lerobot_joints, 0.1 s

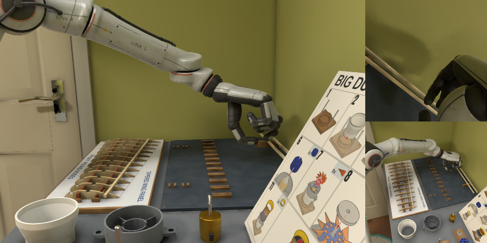R joints -21 44 70 -74 45 62, 872 178 51, 24 -23 -95, 94 -20 28, 2, tips 24 49 155, 25 84 157, 9 61 105, -14 57 94, -30 55 84. Torso joints 442. Base. Camera 535 -631 288, 15 97 -19, 99 -16 -3
{"j1.pos": -21.2, "j2.pos": 44.4, "j3.pos": 70.1, "j4.pos": -74.2, "j5.pos": 44.6, "j6.pos": 61.8, "grip.pos": 1, "thumb_x.pos": 24.1, "thumb_y.pos": 49.4, "thumb_z.pos": 155.0, "index_x.pos": 25.3, "index_y.pos": 83.8, "index_z.pos": 157.1, "middle_x.pos": 9.2, "middle_y.pos": 61.4, "middle_z.pos": 105.4, "ring_x.pos": -14.3, "ring_y.pos": 57.2, "ring_z.pos": 93.5, "little_x.pos": -30.2, "little_y.pos": 55.0, "little_z.pos": 84.2, "t1.pos": 442.3, "forward.pos": 0.0, "left.pos": 0.0, "turn_left.pos": 0.0}

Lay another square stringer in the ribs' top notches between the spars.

{"j1.pos": -19.8, "j2.pos": 50.0, "j3.pos": 61.5, "j4.pos": -72.0, "j5.pos": 44.4, "j6.pos": 58.0, "grip.pos": 1, "thumb_x.pos": 24.2, "thumb_y.pos": 49.4, "thumb_z.pos": 155.0, "index_x.pos": 25.2, "index_y.pos": 83.3, "index_z.pos": 156.9, "middle_x.pos": 9.2, "middle_y.pos": 61.4, "middle_z.pos": 105.4, "ring_x.pos": -14.3, "ring_y.pos": 57.1, "ring_z.pos": 93.5, "little_x.pos": -29.7, "little_y.pos": 55.0, "little_z.pos": 83.7, "t1.pos": 442.3, "forward.pos": 0.0, "left.pos": 0.0, "turn_left.pos": 0.0}
